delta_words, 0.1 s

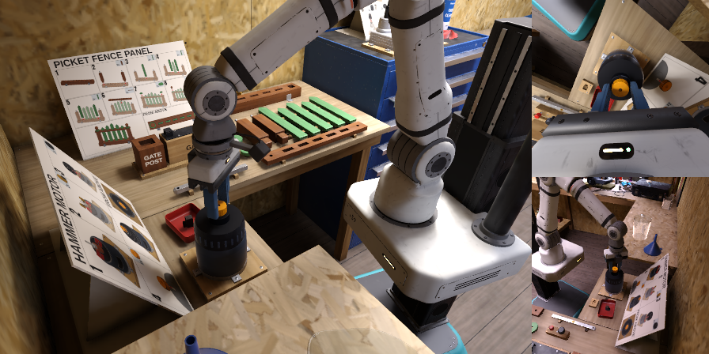R -81 445 525, 0 100 0, -34 0 -94, 36. Camera 614, 1 58 81, 100 -2 0

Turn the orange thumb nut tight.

R down 1 ccw 3 close 36
